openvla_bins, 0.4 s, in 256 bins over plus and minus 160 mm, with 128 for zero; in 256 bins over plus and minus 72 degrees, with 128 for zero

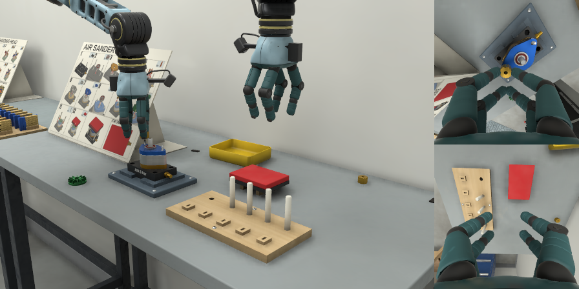R 103 -65 855, 0 96 29, 68 -22 70, 44, tips 18 -30 131, 19 30 131, -19 31 131, -19 -31 131. L -180 -30 1022, 0 96 30, 5 29 -95, 14, tips 18 14 130, 19 -16 131, -19 -6 130, -19 5 130. Base. Camera 1258, -1 -96 -29

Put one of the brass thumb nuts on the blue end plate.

128 128 128 128 128 128 101 128 128 128 128 128 128 128 128 128 128 128 128 127 130 129 129 128 128 1 128 128 129 128 128 127 128 128 128 128 128 128 128 128 128
